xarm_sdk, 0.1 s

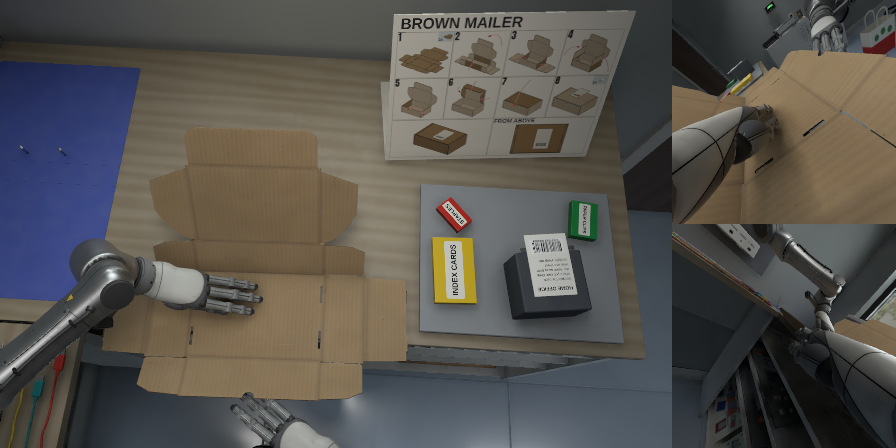R 338 -17 805, 24 37 -90, 49 75 44, 36, tips 30 105 101, 29 155 104, 5 159 118, -19 155 108. L 560 155 839, 0 -8 -100, 1 100 -8, 38, tips 31 -107 97, 29 -155 105, 4 -168 107, -19 -156 106. Base. Camera 378 -117 1882, 33 2 -94, 6 -100 0
right.set_servo_cartesian([337.6, -17.1, 805.3, 154.1, -0.1, 146.8])
right.set_gripper_position(296)
right.move_thumb(30.4, 104.7, 101.1)
right.move_index(29.0, 155.1, 104.3)
right.move_middle(4.7, 158.9, 118.2)
right.move_ring(-18.9, 154.5, 107.9)
left.set_servo_cartesian([559.6, 155.4, 839.1, -175.5, 0.1, 179.5])
left.set_gripper_position(314)
left.move_thumb(31.2, -107.2, 97.4)
left.move_index(28.8, -155.3, 104.6)
left.move_middle(4.4, -168.1, 107.0)
left.move_ring(-18.9, -156.4, 105.6)
base.move(0.0, 0.0, 0.0)

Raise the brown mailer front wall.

right.set_servo_cartesian([346.2, -19.1, 831.8, 156.5, 0.1, 146.7])
right.set_gripper_position(311)
right.move_thumb(30.5, 104.2, 101.8)
right.move_middle(4.7, 165.7, 110.1)
right.move_ring(-18.8, 156.0, 106.4)
left.set_servo_cartesian([558.4, 157.5, 831.2, -178.2, -0.2, 179.6])
left.set_gripper_position(325)
left.move_thumb(29.2, -100.7, 105.4)
left.move_index(29.4, -154.3, 105.7)
left.move_middle(3.9, -159.3, 116.8)
left.move_ring(-18.1, -154.8, 106.7)
